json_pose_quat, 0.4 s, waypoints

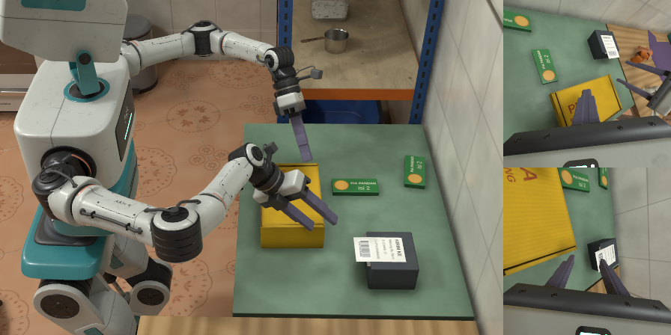R 598 -130 966, 67 1 -75, 70 -34 62, 62. L 574 76 992, 27 -57 -77, -20 -82 53, 0. Base. Camera 466 -1223 2083, -2 76 -66, 100 1 -1
{"right": {"position": [0.598, -0.130, 0.966], "rotation": [0.199, 0.764, 0.537, 0.296], "gripper": 0.062}, "left": {"position": [0.574, 0.076, 0.992], "rotation": [0.294, 0.940, -0.056, 0.163], "gripper": 0.000}, "base": [0.000, 0.000, 0.000]}

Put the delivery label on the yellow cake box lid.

{"right": {"position": [0.662, -0.168, 0.947], "rotation": [0.294, 0.654, 0.632, 0.294]}}
